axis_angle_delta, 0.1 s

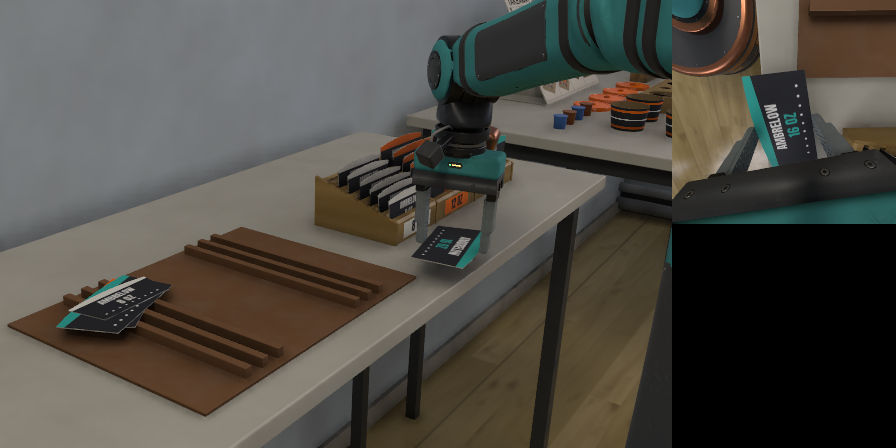R 400 -362 39, 0 1 -100, 99 16 1, 75. Camera 16 602 430, 48 -81 -34, -86 -51 2

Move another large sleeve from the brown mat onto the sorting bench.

position: -2.1 -4.7 -1.4; rotation: -0.03 0.02 -1.00 12.0; gripper: 6.8
